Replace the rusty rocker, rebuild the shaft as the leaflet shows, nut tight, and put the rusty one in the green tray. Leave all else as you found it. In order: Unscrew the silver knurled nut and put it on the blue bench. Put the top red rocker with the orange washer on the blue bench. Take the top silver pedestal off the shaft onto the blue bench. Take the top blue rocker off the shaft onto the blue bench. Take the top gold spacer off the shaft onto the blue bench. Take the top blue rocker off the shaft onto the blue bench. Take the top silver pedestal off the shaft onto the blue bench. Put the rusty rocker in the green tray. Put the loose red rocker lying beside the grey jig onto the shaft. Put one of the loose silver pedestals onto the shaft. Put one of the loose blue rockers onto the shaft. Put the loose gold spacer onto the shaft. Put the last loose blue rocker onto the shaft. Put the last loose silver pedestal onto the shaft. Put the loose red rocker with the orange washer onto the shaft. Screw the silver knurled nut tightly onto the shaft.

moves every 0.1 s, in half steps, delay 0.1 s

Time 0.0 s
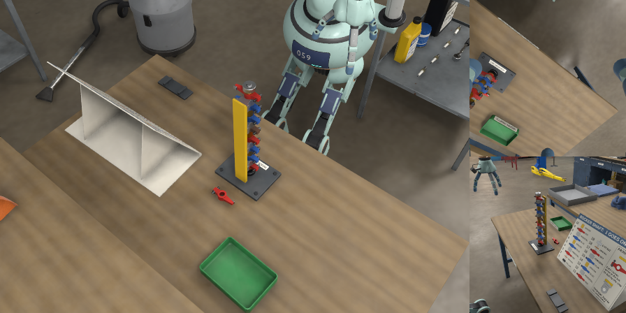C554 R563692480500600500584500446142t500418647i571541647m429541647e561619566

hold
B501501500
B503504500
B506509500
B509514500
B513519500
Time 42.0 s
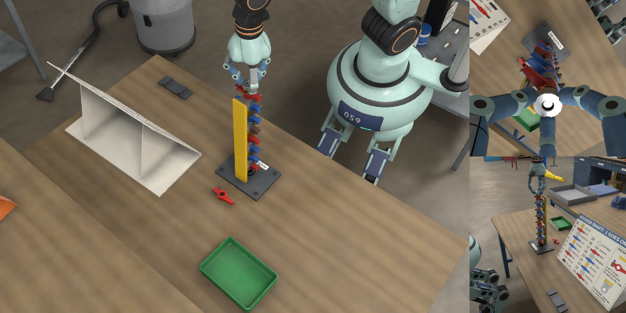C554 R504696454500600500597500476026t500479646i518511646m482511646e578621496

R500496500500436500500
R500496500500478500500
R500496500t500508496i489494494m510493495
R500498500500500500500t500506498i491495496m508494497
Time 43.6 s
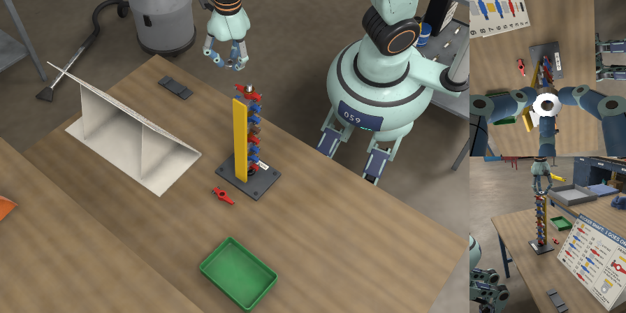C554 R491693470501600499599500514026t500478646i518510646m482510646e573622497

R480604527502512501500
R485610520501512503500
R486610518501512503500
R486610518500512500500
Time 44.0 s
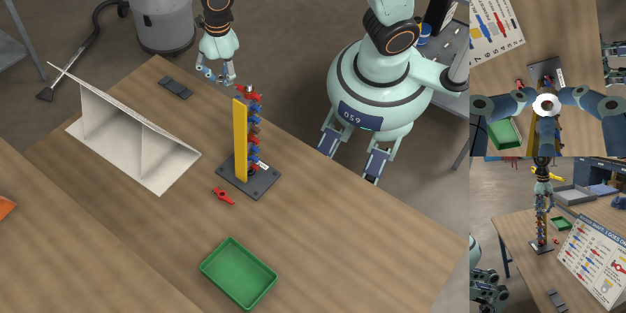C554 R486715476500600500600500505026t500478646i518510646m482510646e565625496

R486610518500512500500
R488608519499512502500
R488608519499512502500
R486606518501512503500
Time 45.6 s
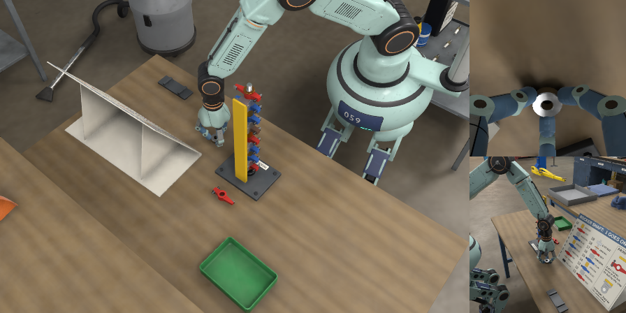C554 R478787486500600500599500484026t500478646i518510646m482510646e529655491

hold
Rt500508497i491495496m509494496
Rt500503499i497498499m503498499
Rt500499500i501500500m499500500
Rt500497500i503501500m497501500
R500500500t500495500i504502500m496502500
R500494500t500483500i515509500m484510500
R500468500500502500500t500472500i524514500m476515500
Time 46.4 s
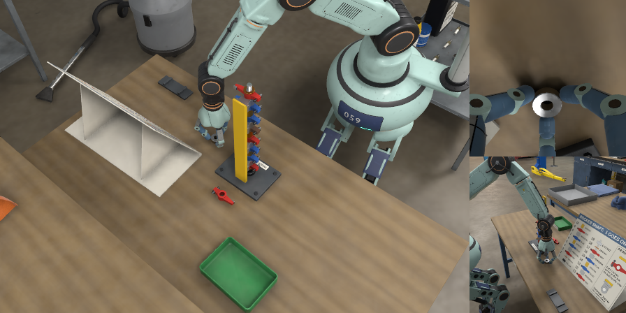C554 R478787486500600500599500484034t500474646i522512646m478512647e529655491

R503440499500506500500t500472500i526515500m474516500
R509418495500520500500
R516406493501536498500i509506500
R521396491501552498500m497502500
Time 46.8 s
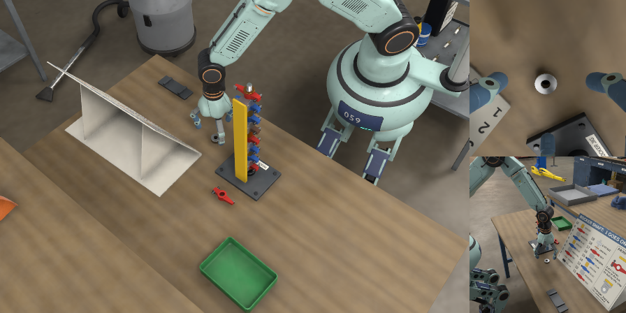C554 R479773485500600500596500473094t500444647i547527647m452528647e535647492

R524396488501562498500
R525398486501566498500
R528396485501566498500
R528396485501566498500
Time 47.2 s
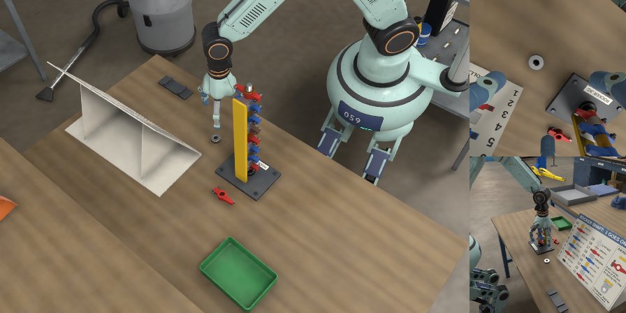C554 R485750483500600500574500433097t500443647i549528647m450529647e549634494

R527398487501566498500
R525396486498568499500
R527394487498566499500
R527396487501566498500
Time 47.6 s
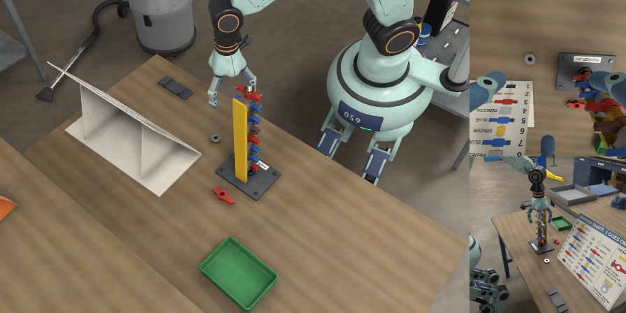C554 R491727480499600500533500406097t500443647i549528647m450529647e564625496

R526398485501568498500
R527404476499568497500
R531412467499568497500
R535434452501566498500
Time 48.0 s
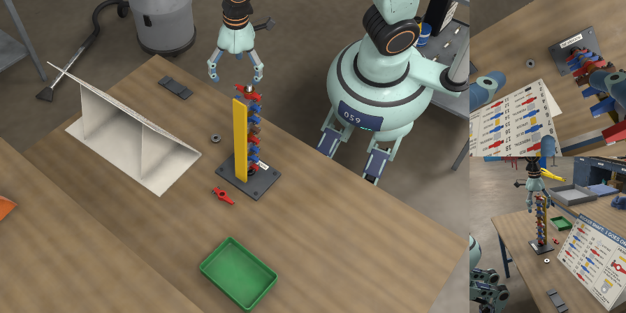C554 R497706476499600500483500401097t500443647i549528647m450529647e576620499

R537452435501564498500
R537476431498556499500
R530492437498544499500
R518500462498524499500
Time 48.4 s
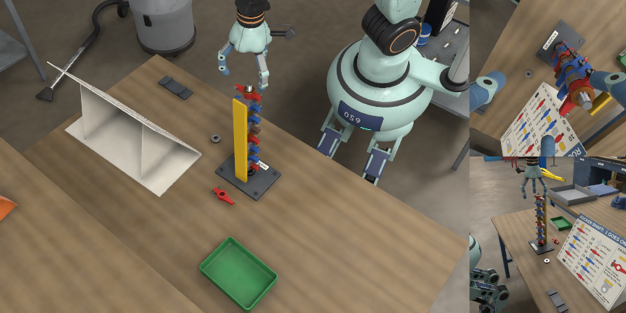C554 R505697463499600500442500418097t500443647i549528647m450529647e582619499

hold
hold
hold
R498514499501500498500t500502500i498499500m502498500
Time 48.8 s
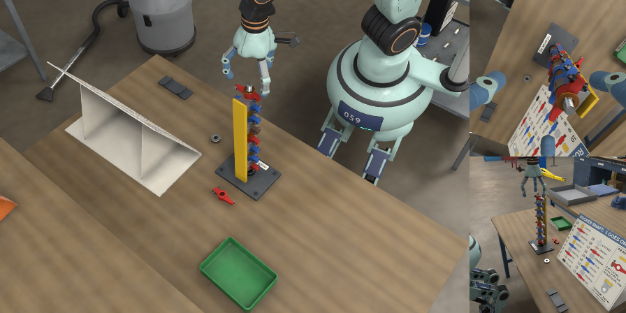C554 R507697460500600500437499423097t500443647i549528647m450529647e583619498

R498526499501502498500t500505500i495497500m504498500
R498530499t500502500i498499500m502499500
R500524500t500504500i496497500m504498500
R502514501t500499500i501500500m500500499
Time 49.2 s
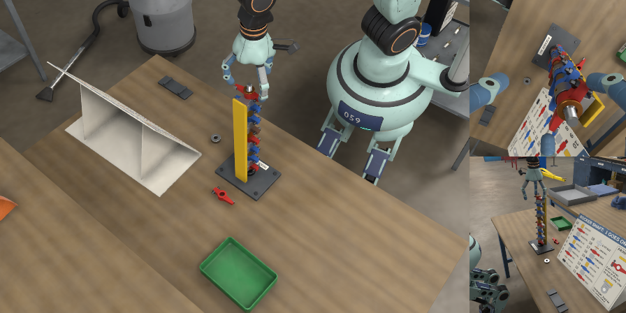C554 R506702460501600500436500423091t500446647i546527647m453527647e581619498

hold
R500500500i502501500
hold
Rt500505500i496498500m505497500
hold
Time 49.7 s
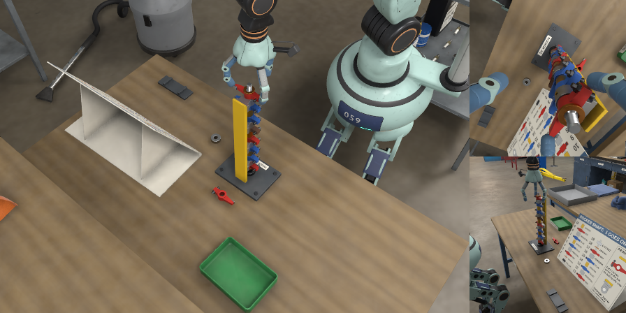C554 R506703460500600500436500423092t500446647i547527647m453527646e581620498

Rt500505500
Rt500501500i499500500m501499500
Rt500503500i495497500m506497500
Rt500506499i490495499m510495499
Rt500508499i487493498m513493499
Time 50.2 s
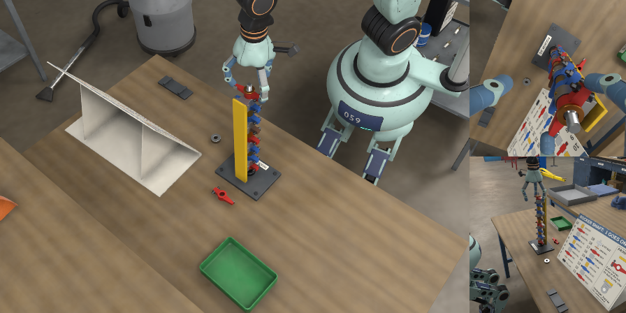C554 R506703460500600500436500423084t500451647i544525647m457525646e581620498

hold
Rt500497501i497500500m502501501
Rt500495501i496500500
hold
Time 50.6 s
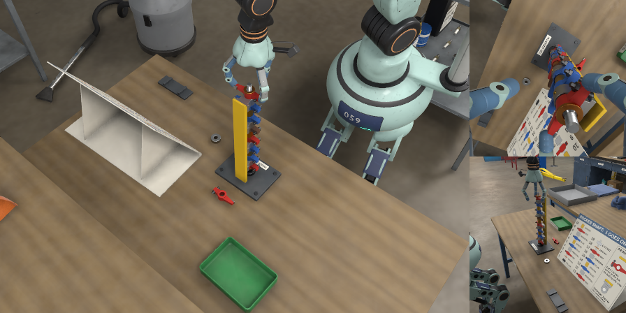C554 R506703460500600500436500423077t500458646i543523646m458522647e581620498

Ri495499500m504500500
Ri494499500m504500499
Rm505499499
R498496499i493499500
R498488499
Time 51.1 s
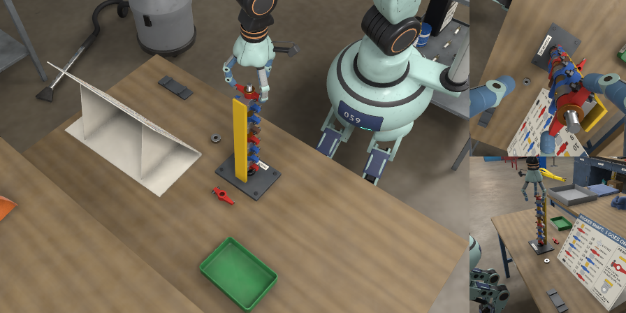C554 R506703460500600500436500423081t500453647i544524647m457525647e581620498

R498472499500498500500i492498499m506499499
R500458500
R500450500i491498499m507499499
R500452500
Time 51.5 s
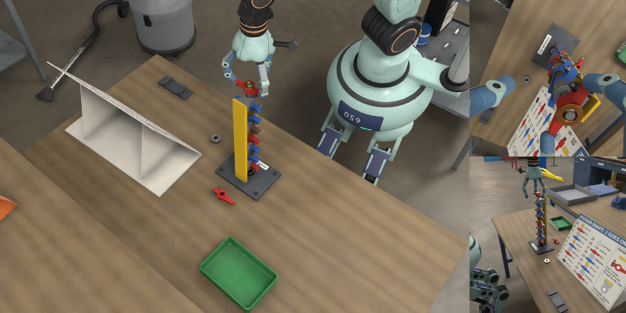C554 R506698460500600500437500423081t500453647i543524647m457524646e582619498

R498472499i491499499
R498490499m508498500
Ri490499499m509498500
hold
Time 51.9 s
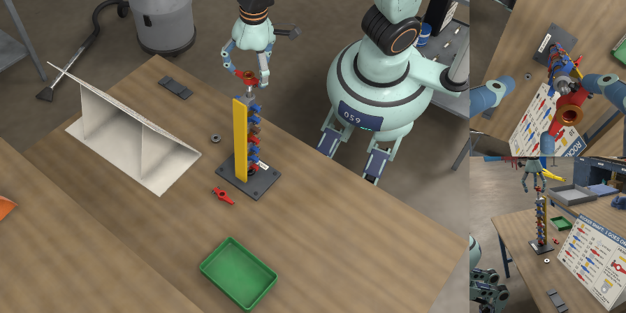C554 R506691460500600500437500423080t500453647i543524647m457524646e583619498

R503498497m510498499
R515490478i490498499
R530482458i489498499m511497499
R546488435
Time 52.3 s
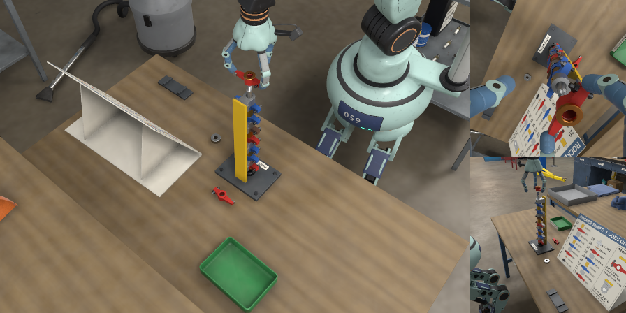C554 R507691458500600500437500423080t500453647i542524647m457524647e583619498

R557504420m512497499
R558528422i488498499
R556552432m513498499
R549574444
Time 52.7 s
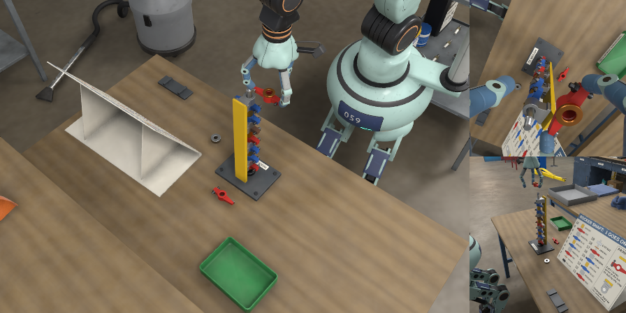C554 R519692443500600501437500423080t500453647i542524647m457524647e585619497

R541588458m513498498
R538598466i487498498m514498498
R534598471
R534600471i486498498
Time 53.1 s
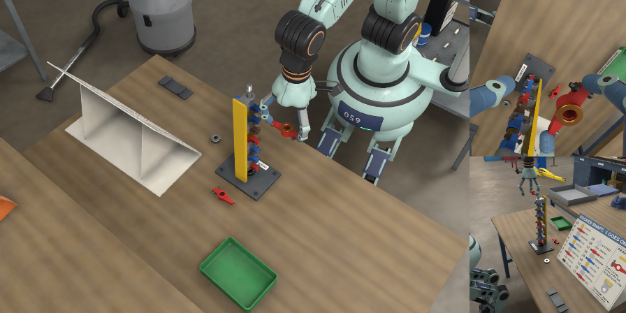C554 R528710432500600501437501423080t500453647i543524647m458523647e583620493

R534596471m514498498
R536598471
R536598471i485497498m515498498
R534598471
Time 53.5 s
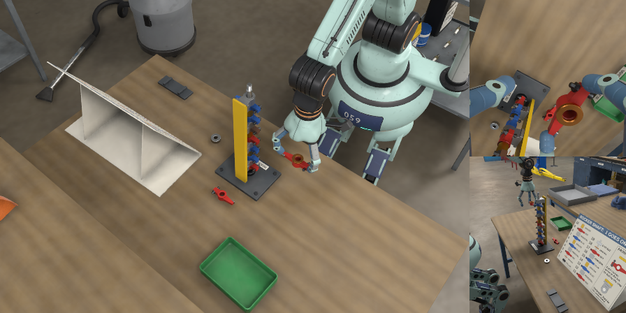C554 R536731426500600501437501423080t500453647i542524647m458523647e579624485

R533596472
R534600471i484497498m516498498
R534596471
R530594474
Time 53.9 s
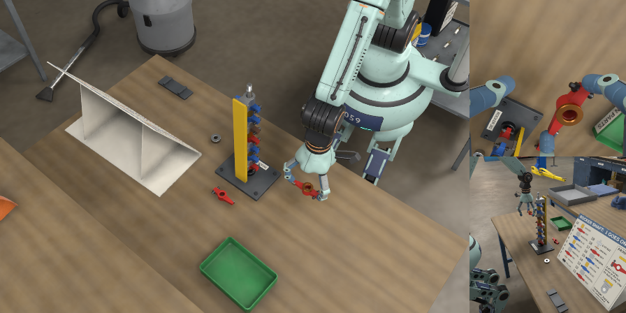C554 R543753419500600501437501423080t500453647i542524647m458523647e574631473

R526592478i483497498m517498498
R518588483
R511584489
R506568496i482497497m517498497
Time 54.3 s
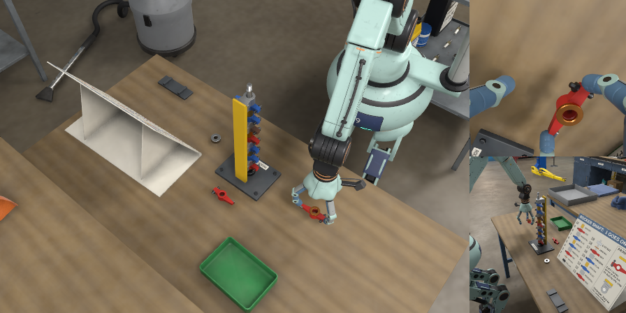C554 R549774414500600501437501423080t500453647i542524647m458523647e571641460

R504550500m518498497
R502532501
R500518500
Ri481497497
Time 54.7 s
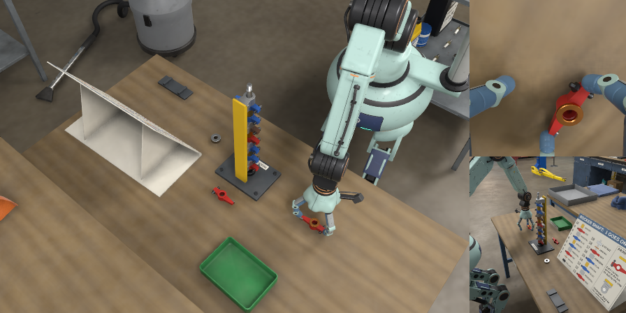C554 R550786414500600500437501423079t500453647i542524647m458523647e568649454

Rm519499497
hold
hold
R501502503t500488500i491504500m508506500
R504502506t500487500i494506500m506507500
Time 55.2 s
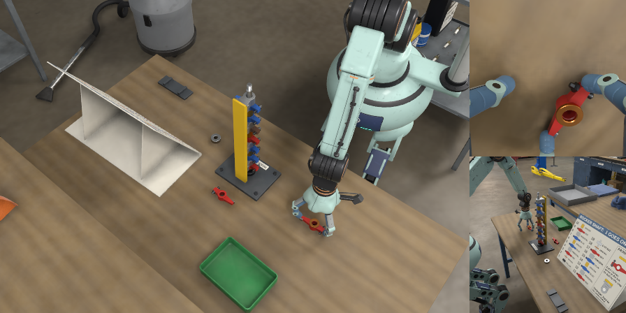C554 R550786414500600500437500423079t500453647i542523646m458523646e568649453

R506502507i496506500m504508500
R504502506i497505500m502506500
Ri499504500m501504500
R501500503i500503501m500504501
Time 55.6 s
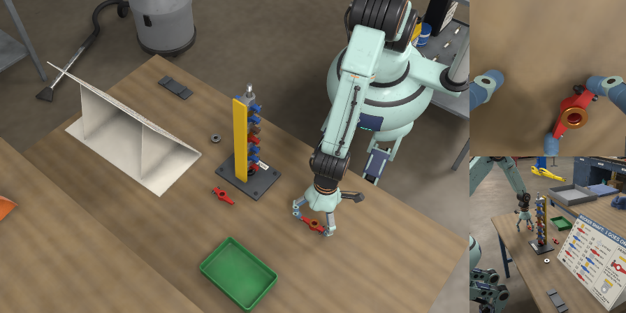C554 R551787415500600500437500423094t500441647i543529647m457531646e568649454

Ri501503500m499504500
R500500500i501502500m497500500
Ri502502500m496499500
Ri505498500m494497500
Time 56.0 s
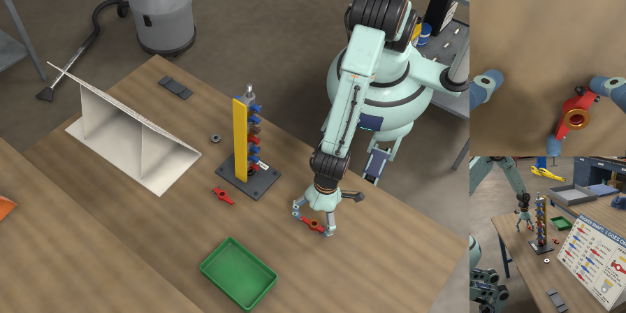C554 R551787415500600500437500423098t500440647i545533647m455535647e568649454

Ri506497500m495497500
Ri505497500m496497500
hold
hold
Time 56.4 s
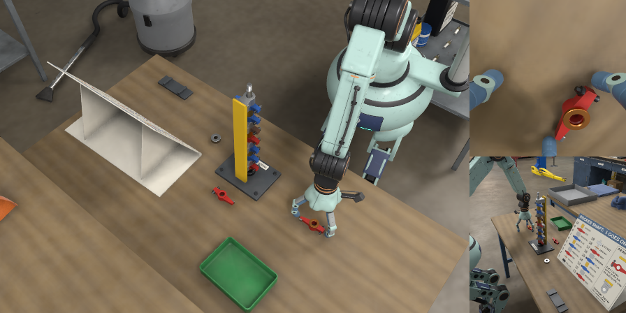C554 R551787415500600500437500423102t500440647i551530647m449530647e568649454

hold
R500470500t500504500i499499500m502499500
R498440504t500507500i494496500m507496500
R493420517t500503500i499499500m501499500
R487414531t500505500i495497500m505497500
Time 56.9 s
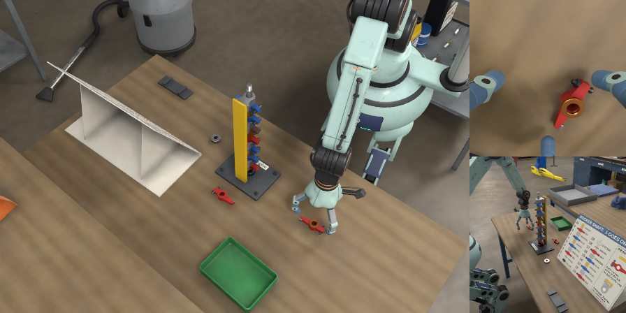C554 R551780415500600500437500423098t500444647i550529647m451529647e570644457

R482412544t500498500i502501500m498501500
R477414555
R476414559
R476416557
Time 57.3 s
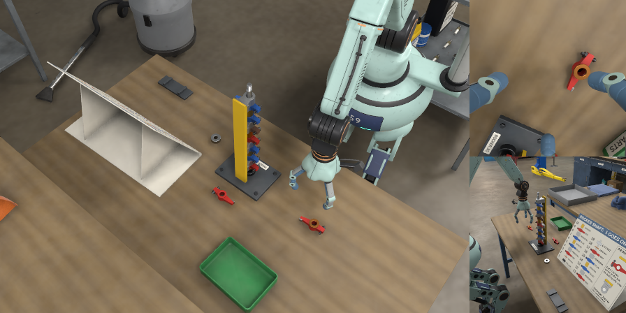C554 R547761424500600499437499423095t500445647i548528647m452528647e574631472

R477416555
R476416557
R476414559502502501500
R476414559
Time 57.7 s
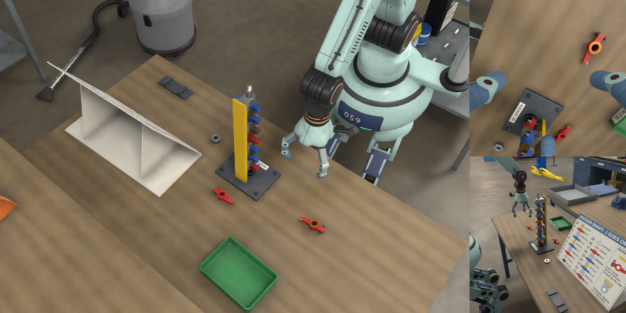C554 R542743437500600499437499423097t500444647i549529647m451528647e581622488

R476416557
R475414557
R474414558
R472414558
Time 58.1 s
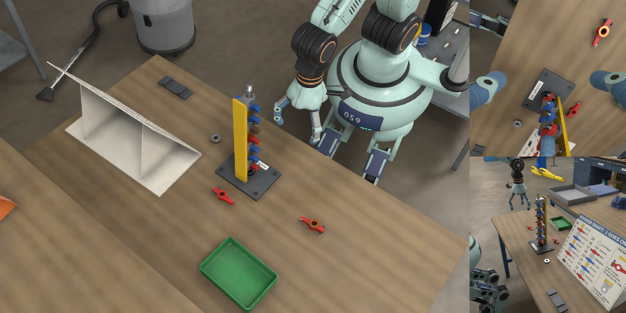C554 R537724450500600499436499423097t500444647i550529647m451528647e590617501

R464420550
R453426541
R434442523
R419462501
